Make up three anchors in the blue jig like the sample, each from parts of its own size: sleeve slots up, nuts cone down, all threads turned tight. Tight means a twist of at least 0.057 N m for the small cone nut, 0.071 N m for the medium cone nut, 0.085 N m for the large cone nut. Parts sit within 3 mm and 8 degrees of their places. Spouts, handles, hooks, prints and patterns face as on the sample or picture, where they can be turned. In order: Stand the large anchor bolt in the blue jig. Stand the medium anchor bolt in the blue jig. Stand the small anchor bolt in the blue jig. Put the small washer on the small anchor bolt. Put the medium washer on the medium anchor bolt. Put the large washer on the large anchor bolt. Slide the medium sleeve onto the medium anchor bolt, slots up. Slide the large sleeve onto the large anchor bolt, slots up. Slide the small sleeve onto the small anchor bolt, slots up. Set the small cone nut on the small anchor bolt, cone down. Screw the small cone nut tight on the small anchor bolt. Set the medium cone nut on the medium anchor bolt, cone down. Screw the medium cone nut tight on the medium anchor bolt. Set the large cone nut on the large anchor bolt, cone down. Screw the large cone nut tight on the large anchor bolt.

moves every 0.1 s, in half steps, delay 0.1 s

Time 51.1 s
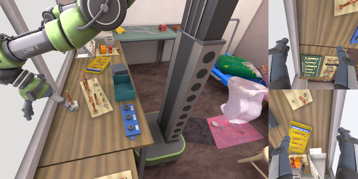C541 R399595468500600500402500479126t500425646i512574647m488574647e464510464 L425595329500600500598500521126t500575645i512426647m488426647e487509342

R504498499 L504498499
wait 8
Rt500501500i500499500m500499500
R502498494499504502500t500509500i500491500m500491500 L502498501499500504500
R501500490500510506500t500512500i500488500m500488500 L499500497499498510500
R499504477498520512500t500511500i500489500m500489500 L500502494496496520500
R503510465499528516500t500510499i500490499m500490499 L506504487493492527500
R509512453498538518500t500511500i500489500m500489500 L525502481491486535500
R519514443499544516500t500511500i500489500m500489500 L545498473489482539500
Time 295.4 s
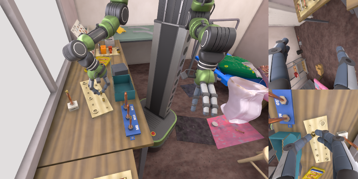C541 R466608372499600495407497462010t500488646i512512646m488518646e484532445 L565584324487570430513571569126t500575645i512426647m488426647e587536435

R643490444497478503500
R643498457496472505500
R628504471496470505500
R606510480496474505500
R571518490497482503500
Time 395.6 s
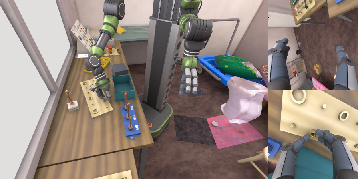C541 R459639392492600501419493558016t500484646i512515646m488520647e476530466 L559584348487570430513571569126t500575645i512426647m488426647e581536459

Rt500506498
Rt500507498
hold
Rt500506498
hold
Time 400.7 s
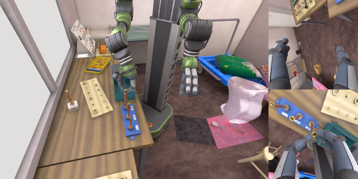C541 R496606376492600503431492572012t500489645i512516647m488520647e491534472 L559584348487571430513571569126t500575645i512426647m488426647e581536459

R503498499498552499500
hold
hold
hold
hold
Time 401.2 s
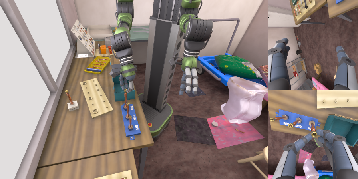C541 R496606376493600504449493586012t500489645i512516647m488520647e492535474 L559584348487571430513571569126t500575645i512426647m488426647e581536459

hold
R499500502499498502500t500499500i500496499
R499500504499492502500i500499500
R498500506499466502500i500501500m500501500
R497498508502434501500t500499500i500503500m500503500
R495500509502396501500t500497500i500504500m500504500
R495498509502368501500i500504500m500503500
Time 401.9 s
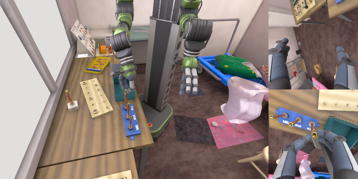C541 R496606376491600503433492574016t500487645i512518647m488521647e491534472 L559584348487570430513571569126t500575645i512426647m488426647e581536459

R496498507501350498500t500497500m500499500
R494498504501342496500i500500499m500497500
R494498504501338496500i500498500
R493496502501338496500t500498500i500498500
R493496502501338496500t500498500
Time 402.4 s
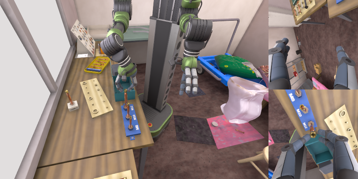C541 R494606377492600495402491484020t500484645i512520646m488521647e488528459 L559584348487571430513571569126t500575645i512426647m488426647e581536459

R494496500503338497500
R494496500503338499500t500498500
R496496499503338499500
R497496497504338499500m500499500
R499496496504336499500t500499500
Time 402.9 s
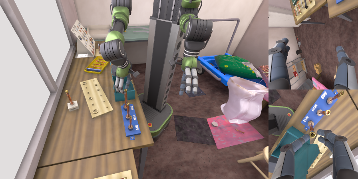C541 R493606376500600491467491406022t500481646i512519647m488520647e490519445 L559584348487571430513571569126t500575645i512426647m488426647e581536459

R499496496504336501500
R501496496504336501500
R503496497502338501500
R503498497502338501500
R505498497501338503500
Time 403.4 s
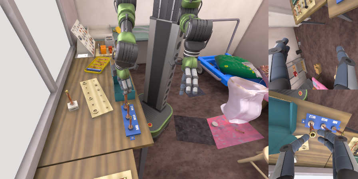C541 R493606374508600497567492426022t500480646i512519647m488520647e496519445 L559584348487571430513571569126t500575645i512426647m488426647e581536460

R504498499501336503500
R506498500501336503500
R508498503501338503500
R507498504499338502500
R506498506499340502500
